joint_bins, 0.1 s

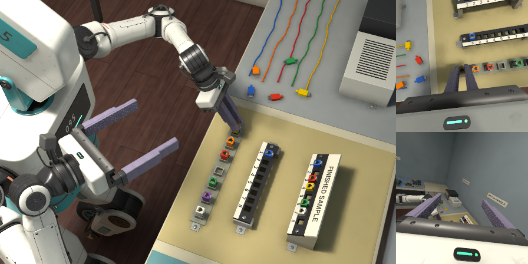R joints 74 31 -9 131 -102 81 21, 391 -59 473, 57 82 -7, 82 -55 14, 128. L joints 46 57 -36 125 -123 94 45, 489 273 62, 48 -4 -87, -8 -100 0, 17. Torso joints 278. Camera 674 -593 1329, -18 53 -83, 95 30 -2

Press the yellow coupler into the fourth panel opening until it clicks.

128 128 128 128 128 128 128 255 137 119 125 123 127 136 129 0 128
